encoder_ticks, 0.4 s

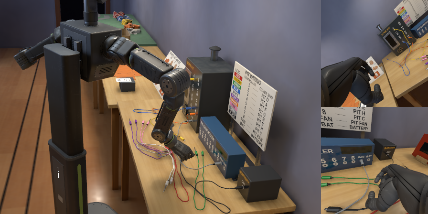R joints 38 84 -119 111 -29 -59 -163, 252 -470 96, 47 18 -86, 29 -96 -4, 14, tips 14 21 90, 15 58 92, 5 37 62, -8 34 55, -18 33 50. L joints -50 34 59 132 95 -60 -39, 299 399 345, 31 -14 -94, -85 40 -34, 13, tips 14 -21 90, 14 -57 92, 5 -36 62, -8 -34 55, -18 -33 50. Torso joints 933. Base. Camera -831 -1379 994, 64 65 -42, 73 -68 5
2479,3004,691,3308,1722,1376,194,14,14,21,90,15,58,92,5,37,62,-8,34,55,-18,33,50,1476,2432,2723,3549,3128,1365,1605,13,14,-21,90,14,-57,92,5,-36,62,-8,-34,55,-18,-33,50,933,0,0,2048

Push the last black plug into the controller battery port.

2476,2863,642,3169,1569,1405,187,14,14,21,90,15,57,92,5,37,62,-8,34,56,-18,33,49,1476,2431,2723,3549,3129,1365,1604,13,14,-22,90,14,-57,92,5,-36,62,-8,-34,55,-17,-33,50,933,0,0,2048
